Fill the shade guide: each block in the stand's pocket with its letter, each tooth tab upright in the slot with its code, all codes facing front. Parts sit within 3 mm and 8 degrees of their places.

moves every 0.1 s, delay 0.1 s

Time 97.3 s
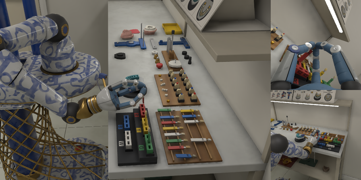C532 R505619448592461504489463408004t500489647i506504645m490506647e392584444

R499506500
R500504500
R500503500
R500502500
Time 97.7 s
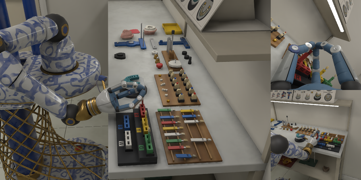C532 R504621448592462504489463408004t500489647i506504645m490506647e392585444

R500502500
R500502500
R500502500
hold
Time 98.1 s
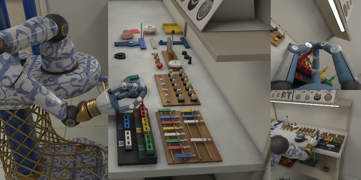C532 R504622448592462504489463408004t500489647i506504645m490506647e392585443

hold
hold
R500504500t500501499m501499499
R500507500t500501500m501500500
R500507500t500499500i501501500m499500500
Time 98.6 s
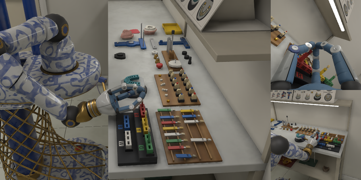C532 R504624448592462504489462408004t500489647i506504645m490507647e392587443

R500504500t500498500i502501500m498500500
R500502500t500497500i503502500m498501500
Rt500497500i503502500m497501500
Rt500497500i503502501m498501500
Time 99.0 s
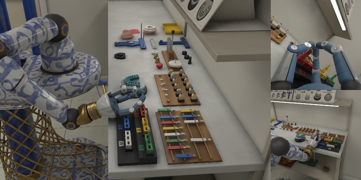C532 R504625448592462504489462408009t500486647i508505645m488507647e393588443

Ri503502501
Ri503502502
R496500500i503501501
R492498500500500501500
